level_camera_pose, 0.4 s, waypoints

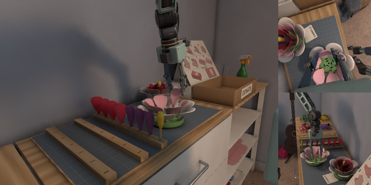R 149 173 727, 19 96 19, 71 0 -70, 52. Base. Camera 1108, -1 25 97, 100 3 0
R537543432519596519571500430052 B500500500

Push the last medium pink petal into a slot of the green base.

R536545431519596519571500430052
